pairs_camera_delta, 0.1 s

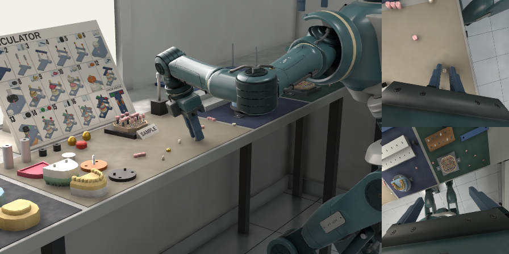R 379 -378 1972, 0 95 31, 71 -22 67, 110. L 15 18 1642, 31 84 44, 44 29 -85, 20. Base. Camera 553, 0 -95 -31

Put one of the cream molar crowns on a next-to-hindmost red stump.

L: position x=+1 y=+3 z=+2 rotation rx=+0.0 ry=-0.1 rz=+0.0
